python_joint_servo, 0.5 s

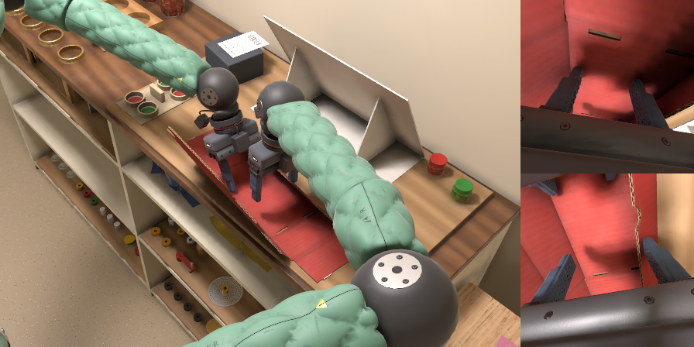R joints 102 13 -106 94 -78 77 -20, 734 136 73, -4 -1 -100, 99 13 -4, 85. L joints 103 57 -115 114 -75 52 146, 707 220 30, 6 -43 -90, 99 13 0, 60. Torso joints 612. Base. Camera 305 -531 939, 35 59 -72, 87 -50 1
right.servo_j([1.773, 0.232, -1.850, 1.642, -1.359, 1.342, -0.345])
right.gripper.move(0.085)
left.servo_j([1.799, 1.003, -2.013, 1.997, -1.314, 0.905, 2.546])
left.gripper.move(0.060)
torso.move(0.612)
base.move(0.000, 0.000, 0.000)

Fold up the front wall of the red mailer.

right.servo_j([1.745, 0.350, -1.779, 1.595, -1.314, 1.283, -0.501])
right.gripper.move(0.096)
left.servo_j([1.786, 0.991, -2.025, 1.990, -1.330, 0.896, 2.554])
base.move(0.000, 0.000, -0.002)
